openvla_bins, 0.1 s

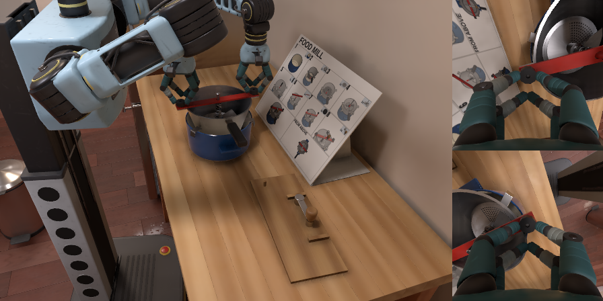R -125 -153 1006, 0 79 61, -99 -8 10, 21, tips 18 -18 130, 19 18 130, -19 6 127, -19 -6 127. L 81 -193 1059, 0 79 61, -100 3 -4, 20, tips 18 19 130, 19 -18 131, -19 -6 127, -19 6 127. Base. Camera 680, 0 -79 -61

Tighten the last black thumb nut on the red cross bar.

129 128 128 128 141 136 12 128 131 127 128 125 126 128 125 126 128 131 126 128 128 128 128 128 128 13 128 128 128 128 128 128 128 128 128 128 128 128 128 128 128
